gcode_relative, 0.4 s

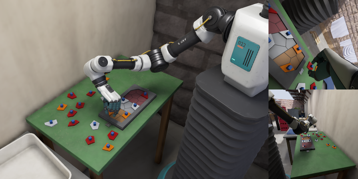R 448 -324 935, 28 21 -94, -50 87 5, 11, tips 15 28 124, 15 65 126, 6 43 74, -10 40 66, -21 39 60. Base. Camera 831 354 1726, -46 -61 -64, -81 58 3

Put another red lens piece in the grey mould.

G91 G1 X-2.2 Y-0.2 Z1.0 A0.0 B-0.1 C0.0 S11.7
M100 (base) 10.8 -0.9 0.8
